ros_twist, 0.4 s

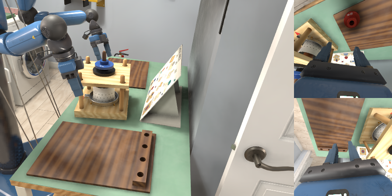R 378 -356 243, 26 3 -97, -15 99 0, 34. L 426 176 163, 32 -28 -90, 65 76 -1, 70. Base. Camera 529 -1092 664, 11 85 -51, 99 -8 9

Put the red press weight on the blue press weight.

right_twist: {linear: {x: 0.000, y: 0.000, z: 0.000}, angular: {x: 0.00, y: 0.00, z: 0.00}}
right_gripper: {position: 0.034}
left_twist: {linear: {x: 0.006, y: 0.063, z: -0.151}, angular: {x: 0.00, y: 0.00, z: 0.00}}
left_gripper: {position: 0.070}
cmd_vel: {linear: {x: 0.000, y: 0.000}, angular: {z: 0.000}}
